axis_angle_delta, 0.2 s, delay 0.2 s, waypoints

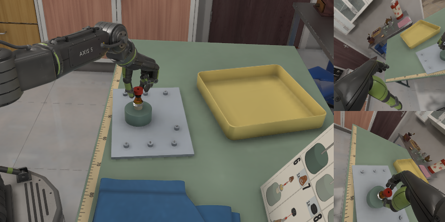R 504 -274 109, 1 0 -100, 87 49 0, 32, tips 15 23 125, 23 70 125, 6 70 125, -10 40 66, -21 39 59. L 426 36 320, 0 0 -100, -100 0 0, 96, tips 15 12 123, 21 -106 124, 4 -106 125, -13 -107 122, -28 -104 102. Base. Camera 241 -1106 674, 31 75 -59, 93 -36 4

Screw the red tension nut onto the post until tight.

right position: 0.1 -0.1 0.0; rotation: 0.00 0.00 1.00 19.5; gripper: 3.3; thumb: 0.0 0.0 0.0; index: 0.0 -0.1 0.0; middle: 0.0 0.0 0.0; ring: 0.0 0.0 0.0; little: 0.1 0.0 -0.1
left position: 0.0 0.1 0.0; rotation: -0.48 -0.87 0.12 0.1
base: 0.0 0.0 0.0
